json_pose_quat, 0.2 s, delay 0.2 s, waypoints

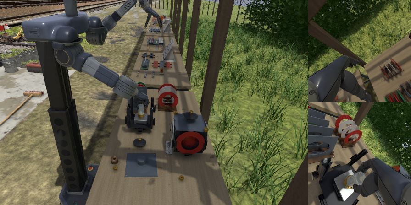R 396 62 156, 2 -1 -100, 87 50 1, 32, tips 15 22 124, 24 69 125, 6 69 125, -11 43 56, -22 42 51. L 446 518 617, 0 0 -100, -100 0 0, 96, tips 15 12 123, 21 -106 124, 4 -106 125, -13 -107 122, -28 -104 102. Base. Camera 480 -1100 841, 0 87 -48, 100 2 5
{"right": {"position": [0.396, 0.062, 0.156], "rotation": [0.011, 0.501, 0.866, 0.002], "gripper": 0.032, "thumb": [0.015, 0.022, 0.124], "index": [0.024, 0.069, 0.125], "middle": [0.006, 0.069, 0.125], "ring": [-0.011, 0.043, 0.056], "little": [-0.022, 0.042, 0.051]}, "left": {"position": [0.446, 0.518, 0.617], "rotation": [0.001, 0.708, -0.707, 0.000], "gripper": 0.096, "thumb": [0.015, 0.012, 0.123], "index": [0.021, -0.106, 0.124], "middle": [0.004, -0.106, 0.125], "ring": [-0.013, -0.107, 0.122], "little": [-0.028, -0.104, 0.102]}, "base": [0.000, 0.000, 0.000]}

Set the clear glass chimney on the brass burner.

{"right": {"position": [0.396, 0.062, 0.151], "rotation": [0.005, 0.501, 0.866, 0.004], "gripper": 0.018, "thumb": [0.017, 0.036, 0.121], "index": [0.023, 0.061, 0.124], "middle": [0.006, 0.062, 0.123], "ring": [-0.011, 0.043, 0.055]}, "left": {"position": [0.446, 0.519, 0.616]}}
